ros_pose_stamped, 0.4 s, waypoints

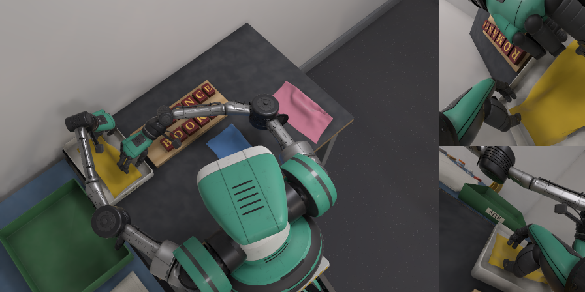R 563 166 56, -1 41 -91, 0 91 41, 32, tips 15 24 124, 24 71 125, 6 70 125, -10 41 66, -21 39 60. L 736 179 56, 30 26 -92, 0 96 27, 33, tips 15 -23 124, 24 -71 125, 7 -71 125, -10 -40 66, -21 -39 59. Base. Camera -156 285 1520, 36 -25 -90, -62 -78 -4
right_pose: {position: {x: 0.5631, y: 0.1664, z: 0.0563}, orientation: {x: 0.001, y: -0.977, z: -0.212, w: 0.003}}
right_gripper: {position: 0.0317}
right_thumb: {thumb_x: 0.0148, thumb_y: 0.0235, thumb_z: 0.1241}
right_index: {index_x: 0.0236, index_y: 0.0705, index_z: 0.1253}
right_middle: {middle_x: 0.0063, middle_y: 0.0700, middle_z: 0.1254}
right_ring: {ring_x: -0.0099, ring_y: 0.0406, ring_z: 0.0658}
right_little: {little_x: -0.0210, little_y: 0.0395, little_z: 0.0596}
left_pose: {position: {x: 0.7359, y: 0.1791, z: 0.0560}, orientation: {x: 0.020, y: 0.979, z: 0.137, w: 0.151}}
left_gripper: {position: 0.0326}
left_thumb: {thumb_x: 0.0154, thumb_y: -0.0231, thumb_z: 0.1240}
left_index: {index_x: 0.0241, index_y: -0.0707, index_z: 0.1254}
left_middle: {middle_x: 0.0066, middle_y: -0.0707, middle_z: 0.1251}
left_ring: {ring_x: -0.0099, ring_y: -0.0402, ring_z: 0.0658}
left_little: {little_x: -0.0212, little_y: -0.0390, little_z: 0.0593}
base: {forward: 0.0000, left: 0.0000, turn_left: 0.000}

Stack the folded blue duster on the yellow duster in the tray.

right_pose: {position: {x: 0.5611, y: 0.1655, z: 0.0971}, orientation: {x: 0.004, y: -0.994, z: -0.109, w: 0.004}}
right_thumb: {thumb_x: 0.0147, thumb_y: 0.0236, thumb_z: 0.1241}
right_index: {index_x: 0.0233, index_y: 0.0699, index_z: 0.1252}
right_middle: {middle_x: 0.0065, middle_y: 0.0703, middle_z: 0.1256}
right_ring: {ring_x: -0.0099, ring_y: 0.0407, ring_z: 0.0654}
right_little: {little_x: -0.0208, little_y: 0.0395, little_z: 0.0598}
left_pose: {position: {x: 0.7358, y: 0.1729, z: 0.0979}, orientation: {x: 0.010, y: 0.986, z: 0.068, w: 0.151}}
left_gripper: {position: 0.0328}
left_thumb: {thumb_x: 0.0154, thumb_y: -0.0224, thumb_z: 0.1239}
left_index: {index_x: 0.0232, index_y: -0.0710, index_z: 0.1247}
left_middle: {middle_x: 0.0067, middle_y: -0.0706, middle_z: 0.1251}
left_little: {little_x: -0.0217, little_y: -0.0389, little_z: 0.0594}
base: {forward: -0.0012, left: -0.0012, turn_left: 0.000}
